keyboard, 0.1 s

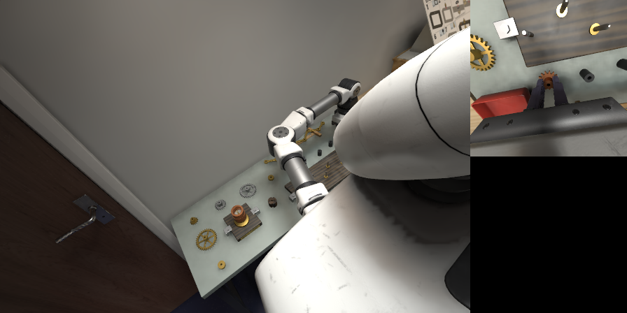R 316 716 763, 0 100 0, -84 0 -54, 17. Base. Camera 746, -18 68 71, 97 26 0

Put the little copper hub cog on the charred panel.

> a1 r19 x17
